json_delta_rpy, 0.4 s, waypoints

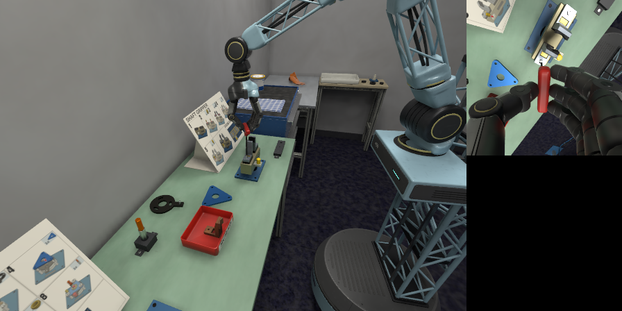R 706 28 1127, -8 3 -100, -94 -33 7, 12, tips 0 -19 176, 30 16 177, 0 16 177, -30 16 178. Camera 573 858 1511, 19 -82 -53, -98 -20 -4

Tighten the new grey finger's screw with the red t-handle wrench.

{"arm": {"position": {"x": 0.9, "y": 2.6, "z": -0.9}, "rotation": {"roll": -0.3, "pitch": 0.2, "yaw": 40.3}, "grip": 0.00, "thumb": {"thumb_x": 0.0, "thumb_y": 22.2, "thumb_z": -9.9}, "index": {"index_x": 0.0, "index_y": -13.4, "index_z": -5.4}, "middle": {"middle_x": 0.0, "middle_y": -10.1, "middle_z": -3.9}, "ring": {"ring_x": 0.0, "ring_y": -13.6, "ring_z": -5.5}}}
